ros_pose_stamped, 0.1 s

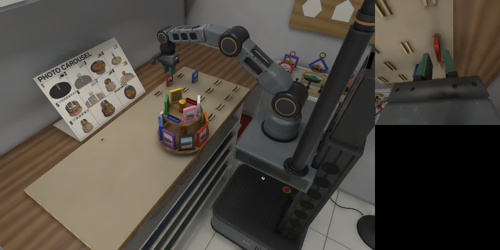R 660 -1 95, 0 0 -100, 100 1 0, 27. Base. Camera -45 863 770, 41 -60 -69, -83 -56 -1
pose: {position: {x: 0.6599, y: -0.0011, z: 0.0948}, orientation: {x: 0.705, y: 0.710, z: 0.003, w: 0.000}}
gripper: {position: 0.0271}
base: {forward: 0.0000, left: 0.0000, turn_left: 0.000}

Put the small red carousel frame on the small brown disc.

pose: {position: {x: 0.6608, y: -0.0005, z: 0.0897}, orientation: {x: 0.705, y: 0.709, z: 0.003, w: 0.001}}
base: {forward: 0.0001, left: 0.0000, turn_left: 0.000}
